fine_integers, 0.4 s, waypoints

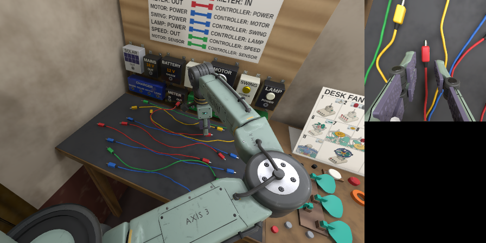R 753 -95 45, 9 -21 -97, -92 -38 0, 26. Base. Camera 253 -149 523, 70 22 -68, 37 -93 8
75269,-9457,4456,24956,-16724,2877,2598,0,0,0

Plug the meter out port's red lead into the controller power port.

75313,-9821,2278,24985,-16711,2937,2600,21,38,0
